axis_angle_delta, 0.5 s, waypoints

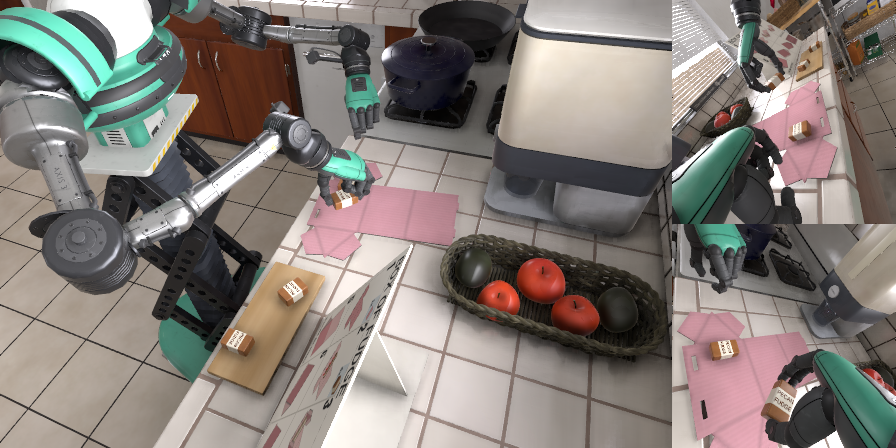R 449 -116 105, -7 -1 -100, 84 54 -6, 46, tips 15 18 125, 24 80 125, 6 79 126, -10 43 56, -22 42 51. L 443 135 67, 3 -17 -99, -22 96 -17, 18, tips 17 -24 106, 17 -70 108, 6 -43 74, -10 -40 66, -21 -39 60. Base. Camera 585 -765 723, -16 67 -72, 99 15 -8

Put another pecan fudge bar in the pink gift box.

right position: -1.0 7.5 -2.6; rotation: -0.04 0.02 -1.00 34.0; gripper: 3.1; thumb: -0.1 1.2 -0.2; index: 0.0 -0.2 0.0; middle: 0.0 -1.0 -0.2; ring: 0.0 -0.1 0.0; little: 0.1 0.0 0.0
left position: 0.0 0.0 0.0; gripper: 1.8; thumb: 0.0 0.0 0.0; index: 0.0 0.0 0.0; middle: 0.0 0.0 0.1; ring: 0.1 0.0 0.0; little: 0.0 0.0 0.0
base: 0.0 0.0 0.0
